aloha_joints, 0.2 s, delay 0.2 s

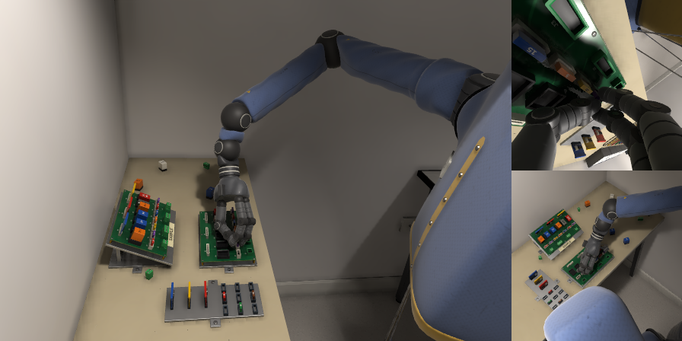R joints 94 46 -116 110 -45 29 -7, 609 -94 48, -35 56 -75, -87 10 48, 0, tips 0 -5 174, 15 11 177, -15 3 176. Torso joints 705. Base. Camera 312 746 748, 25 -84 -47, -94 -32 7
[1.638, 0.795, -2.019, 1.920, -0.782, 0.513, -0.127, 0.00, 0.000, -0.005, 0.174, 0.015, 0.011, 0.177, -0.015, 0.003, 0.176, 0.705, 0.000, 0.000, 0.000]

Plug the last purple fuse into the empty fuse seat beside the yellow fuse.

[1.641, 0.800, -2.020, 1.933, -0.776, 0.501, -0.122, 0.00, 0.000, -0.007, 0.175, 0.015, 0.012, 0.177, -0.015, 0.005, 0.176, 0.705, 0.000, 0.000, 0.000]
